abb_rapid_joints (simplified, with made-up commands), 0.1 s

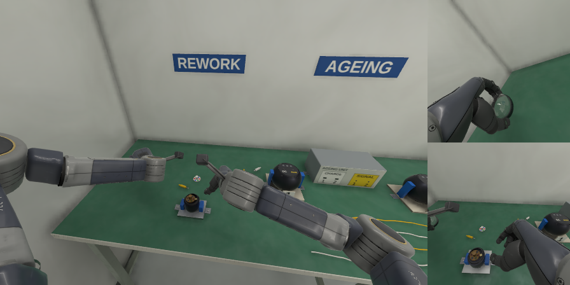R joints 12 68 -74 103 30 -84 104, 501 88 940, 14 54 -83, 97 -25 0, 14, tips 15 26 125, 15 67 125, 6 43 75, -10 40 67, -22 39 60. L joints 46 102 -119 92 33 -74 115, 609 376 899, 32 32 -89, -63 -63 -45, 51, tips 15 -12 124, 24 -79 125, 6 -79 125, -10 -43 56, -22 -41 51. Torso joints 494. Base. Camera 122 15 1374, 82 13 -56, 16 -99 0
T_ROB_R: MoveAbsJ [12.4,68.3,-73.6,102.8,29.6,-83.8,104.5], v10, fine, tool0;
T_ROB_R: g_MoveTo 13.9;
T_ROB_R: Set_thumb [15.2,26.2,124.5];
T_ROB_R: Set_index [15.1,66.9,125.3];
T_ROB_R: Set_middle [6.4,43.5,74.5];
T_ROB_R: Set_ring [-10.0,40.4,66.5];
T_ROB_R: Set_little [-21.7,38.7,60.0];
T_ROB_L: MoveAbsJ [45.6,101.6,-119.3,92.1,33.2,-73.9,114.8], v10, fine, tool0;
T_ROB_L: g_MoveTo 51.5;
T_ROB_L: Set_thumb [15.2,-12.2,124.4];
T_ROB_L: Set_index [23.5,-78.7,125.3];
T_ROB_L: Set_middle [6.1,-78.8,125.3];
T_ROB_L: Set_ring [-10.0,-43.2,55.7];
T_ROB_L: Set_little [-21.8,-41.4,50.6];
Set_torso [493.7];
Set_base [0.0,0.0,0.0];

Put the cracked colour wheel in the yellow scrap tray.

T_ROB_R: MoveAbsJ [7.9,67.1,-75.4,96.9,27.6,-78.4,104.4], v300, fine, tool0;
T_ROB_R: g_MoveTo 14.3;
T_ROB_R: Set_thumb [15.4,26.3,124.6];
T_ROB_R: Set_index [14.8,67.7,125.4];
T_ROB_R: Set_middle [6.3,43.4,74.6];
T_ROB_R: Set_little [-21.0,38.7,59.8];
T_ROB_L: MoveAbsJ [52.3,99.0,-119.1,92.3,21.9,-65.3,113.1], v300, fine, tool0;
T_ROB_L: g_MoveTo 36.8;
T_ROB_L: Set_thumb [18.2,-47.8,115.4];
T_ROB_L: Set_index [21.2,-60.0,121.4];
T_ROB_L: Set_middle [6.2,-60.2,120.3];
T_ROB_L: Set_ring [-10.3,-42.6,55.7];
T_ROB_L: Set_little [-21.4,-41.4,50.5];
Set_torso [492.7];
Set_base [-0.1,0.1,0.0];
